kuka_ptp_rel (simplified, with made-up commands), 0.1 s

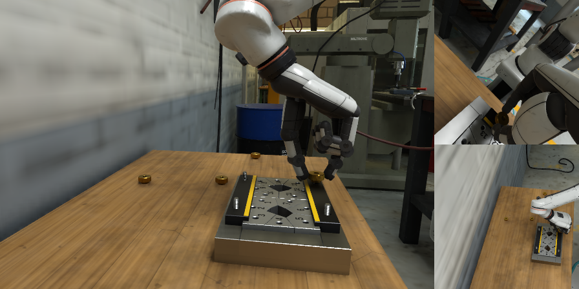R joints -8 16 103 -48 124 131, 439 13 77, -2 -1 -100, -97 -25 3, 13, tips 25 43 176, 22 91 178, 10 63 99, -14 58 89, -30 58 80. Torso joints 455. Base. Camera 520 618 243, 16 -97 -20, -99 -16 1

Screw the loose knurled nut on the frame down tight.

GRIP(11.4)
SET_thumb({thumb_x -8.5, thumb_y 3.1, thumb_z -0.7})
SET_index({index_x 6.2, index_y -3.2, index_z -0.7})
